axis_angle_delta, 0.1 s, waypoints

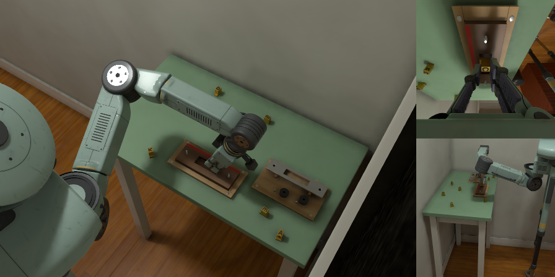R 609 -98 68, -7 39 -92, -99 -16 0, 17. Base. Camera 104 -564 1195, 40 39 -83, 68 -73 -2

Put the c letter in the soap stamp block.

position: 0.1 -0.1 -0.8; rotation: -0.33 -0.38 0.86 0.2; gripper: 1.1
base: 0.0 0.0 0.0
